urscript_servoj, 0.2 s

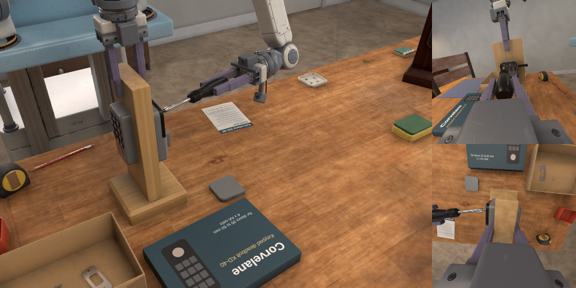R joints -24 30 87 0 62 24, 709 10 286, 0 0 -100, 1 -100 0, 35. L joints 34 63 97 69 98 -166, 695 197 225, 21 -98 1, -97 -21 -8, 33. Torso joints 726. Camera 1365 -194 649, -69 41 -60, 52 86 -1
servoj([-0.4271, 0.5283, 1.5260, -0.0012, 1.0854, 0.4195]) # right
rq_move(143) # right
servoj([0.6009, 1.0999, 1.6923, 1.2040, 1.7124, -2.8969]) # left
rq_move(150) # left
set_torso([0.726])

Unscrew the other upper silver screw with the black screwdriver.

servoj([-0.4265, 0.5372, 1.5353, -0.0014, 1.0691, 0.4246]) # right
rq_move(175) # right
servoj([0.5772, 1.0935, 1.7127, 1.2289, 1.6996, -2.9144]) # left
rq_move(182) # left
